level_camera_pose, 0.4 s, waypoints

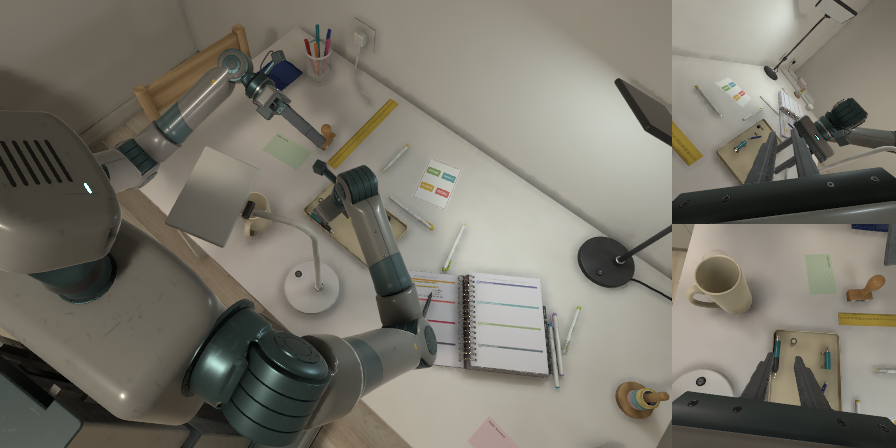R -13 1046 534, -24 94 26, 73 0 69, 38. L -33 898 647, 75 37 -54, -5 -79 -61, 26. Base. Camera 1120, 1 90 43, 100 -1 0
R497762384476594526573500569038 L492724412575537446495421439026 B500500500

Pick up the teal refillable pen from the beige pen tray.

R496763384479595522572500569038 L492725411574537444495420440026
